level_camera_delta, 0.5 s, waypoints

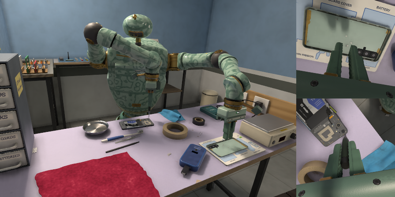R 26 328 834, -1 100 -1, 3 1 100, 11. L 337 367 620, 2 100 -8, -88 -2 -47, 12. Base. Camera 419, 2 34 94, 100 -5 0

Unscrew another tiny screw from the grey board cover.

R500502501502375501489 L500500500501500499500 B500500500
